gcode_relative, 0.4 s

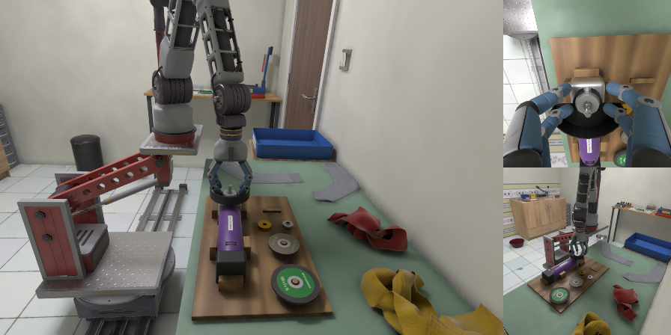R 490 -401 94, 1 -3 -100, 100 -2 1, 51, tips 19 -30 147, 18 36 147, -18 33 146, -18 -31 145. Camera 463 -1090 469, 11 91 -41, 99 -9 6

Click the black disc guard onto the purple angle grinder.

G91 G1 X0.0 Y-0.3 Z-0.5 A0.0 B0.0 C0.0 S42.3
M100 (thumb) 0.0 -5.5 1.4
M100 (index) 0.0 -2.6 0.6
M100 (middle) 0.0 5.2 1.5
M100 (ring) 0.0 -8.4 2.5
